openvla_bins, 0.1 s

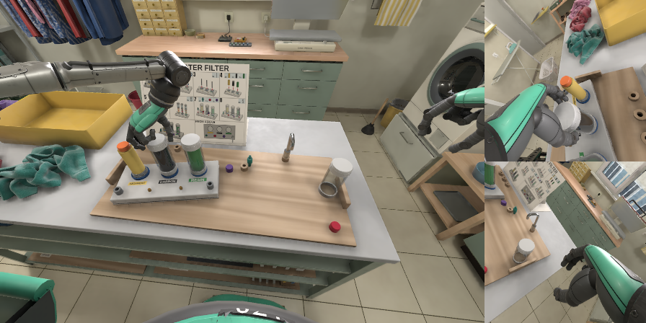R 429 -51 400, 0 66 75, -39 -69 61, 44, tips 15 17 124, 24 76 125, 7 76 126, -10 40 66, -21 39 60. L -255 -60 546, 1 67 74, 94 -27 23, 64, tips 15 -7 124, 24 -86 125, 6 -87 126, -10 -40 66, -21 -39 60. Base. Head 7 45. Camera 1393, -1 -68 -74

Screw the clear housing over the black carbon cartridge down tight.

128 128 128 128 128 128 119 128 128 128 128 128 128 128 128 128 128 128 128 128 128 128 128 128 128 128 127 127 172 128 128 128 128 128 128 128 128 128 128 128 128 128 128 128 128 128 128 128 128
